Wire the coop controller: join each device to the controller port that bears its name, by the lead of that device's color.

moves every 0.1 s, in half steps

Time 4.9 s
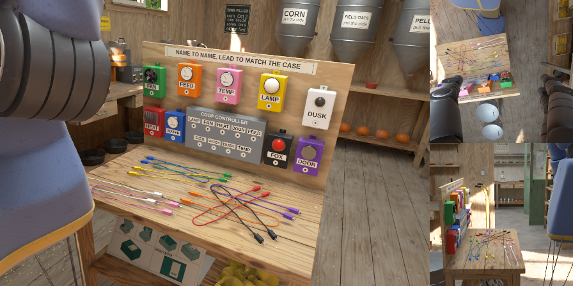C521 R421447511500600499420501560152t500408677i515590678m485590678e440384399

hold
hold
hold
hold
B493502502
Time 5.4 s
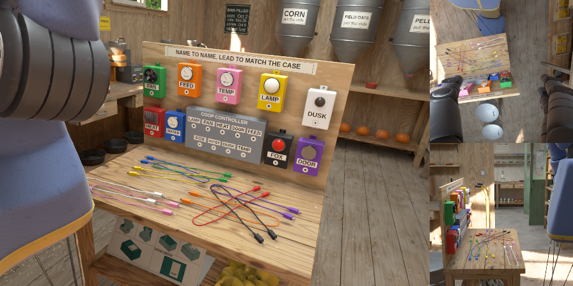C521 R420447511500600499420501560152t500408677i515590678m485590678e439384399

B480505506
B466509510
B455512513
B448513514
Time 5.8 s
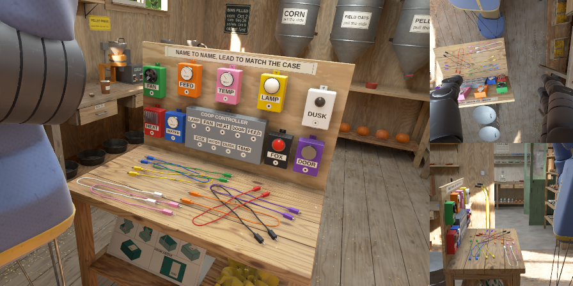C521 R409447505500600499418501558152t500408677i515590678m485590678e427384390

B447514515
R506502504 B452513514
B460510511
B473507507
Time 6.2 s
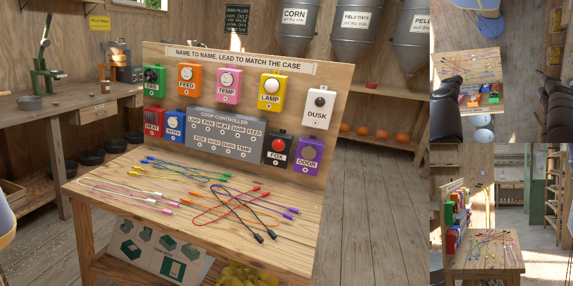C521 R382447489501600499416501554152t500408677i515590678m485590678e410384380

B488503503
hold
hold
hold
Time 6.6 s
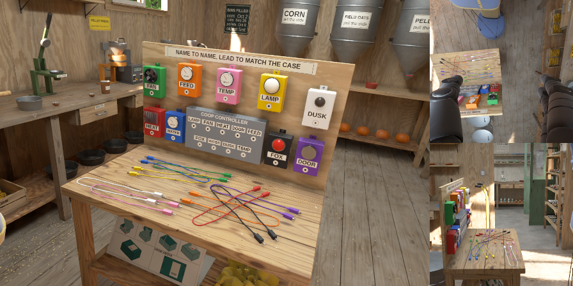C521 R381447488500600499416501554152t500408677i515590678m485590678e407384378

hold
hold
R503512501502496499500t500507500i500493500m500493500
R517532514502492499500t500512500i500488500m500488500e550504515
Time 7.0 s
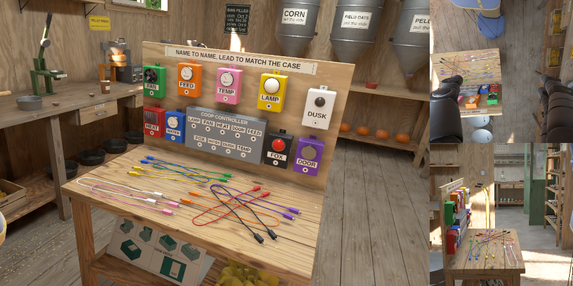C521 R380448487501600500415501552152t500410677i515589678m485589678e410384378

R525546517500488500500t500511500i500489500m500489500e563508518
R520554511502484499500t500509499i500490499m500490499e577512525
R519560509504480498500t500507499i500489499m500489499e587514527
R518566507504476498500t500506500i500489500m500489500
